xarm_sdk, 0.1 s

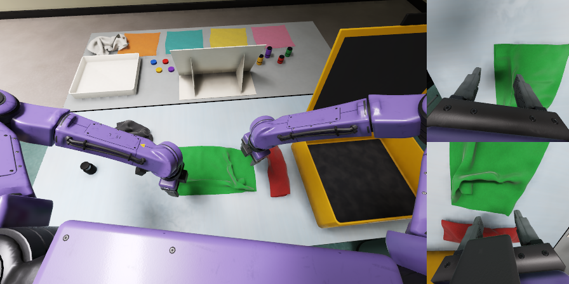R 446 -98 119, 15 6 -99, 82 54 16, 62. L 306 154 117, 0 0 -100, 100 -8 0, 64. Base. Head 6 60. Camera 116 7 771, 49 5 -87, 10 -100 0
right.set_servo_cartesian([445.8, -97.8, 119.2, 171.0, 1.8, 123.2])
right.set_gripper_position(565)
left.set_servo_cartesian([305.8, 153.6, 116.8, -179.8, -0.2, 85.1])
left.set_gripper_position(581)
base.move(0.0, 0.0, 0.0)
head.move(5.7, 60.2)

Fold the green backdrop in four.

right.set_servo_cartesian([458.5, -79.4, 117.1, 172.8, 1.9, 130.2])
right.set_gripper_position(592)
left.set_servo_cartesian([307.7, 135.8, 114.7, -179.8, 0.3, 97.1])
base.move(-0.1, 0.0, 0.0)
head.move(5.7, 60.1)
